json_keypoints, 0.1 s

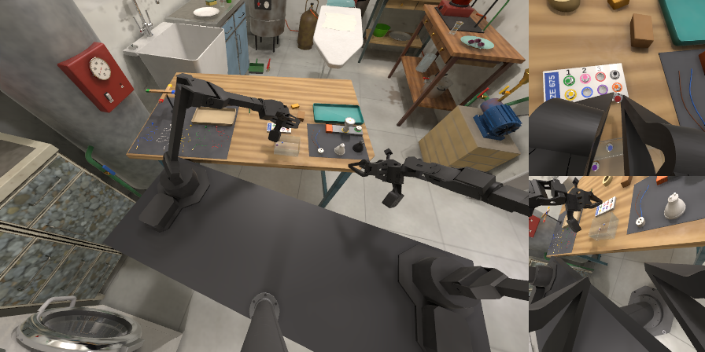R 301 -147 181, 31 69 -65, 60 -67 -43, 66. L 529 174 66, 54 -6 -84, -10 -99 1, 10. Camera -144 25 691, 48 19 -85, 37 -93 0
{"right": {"points": [263.8, -230.2, 258.5, 275.4, -117.9, 199.2, 326.8, -175.9, 161.9]}, "left": {"points": [463.9, 181.9, 166.5, 527.6, 159.2, 66.2, 530.7, 189.4, 65.9]}}

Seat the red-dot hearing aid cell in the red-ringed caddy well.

{"right": {"points": [263.8, -230.2, 258.4, 275.4, -118.0, 199.2, 326.8, -175.9, 161.9]}, "left": {"points": [484.5, 199.9, 150.5, 550.9, 176.0, 52.6, 555.0, 202.2, 52.5]}}
